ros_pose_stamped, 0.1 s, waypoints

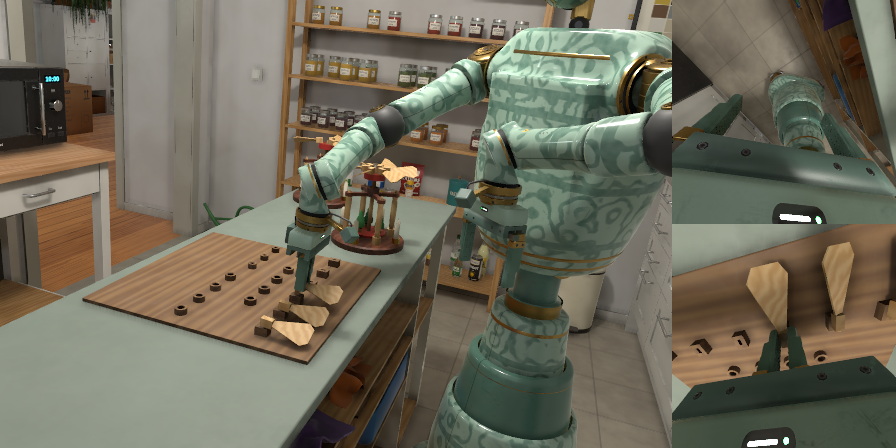R 552 -57 52, 6 -6 -100, 67 74 0, 11. L 298 163 160, -1 0 -100, 0 -100 0, 110. Base. Camera 926 889 504, -40 -87 -30, -92 39 10
right_pose: {position: {x: 0.5522, y: -0.0572, z: 0.0516}, orientation: {x: 0.361, y: 0.932, z: -0.016, w: 0.037}}
right_gripper: {position: 0.0113}
left_pose: {position: {x: 0.2983, y: 0.1633, z: 0.1596}, orientation: {x: -1.000, y: 0.000, z: 0.005, w: 0.001}}
left_gripper: {position: 0.1100}
base: {forward: 0.0000, left: 0.0000, turn_left: 0.000}

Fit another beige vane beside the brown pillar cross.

right_pose: {position: {x: 0.5444, y: -0.0756, z: 0.0716}, orientation: {x: 0.364, y: 0.930, z: -0.020, w: 0.044}}
right_gripper: {position: 0.0094}
left_pose: {position: {x: 0.2983, y: 0.1631, z: 0.1600}, orientation: {x: -1.000, y: 0.000, z: 0.000, w: 0.000}}
base: {forward: 0.0005, left: 0.0006, turn_left: 0.000}
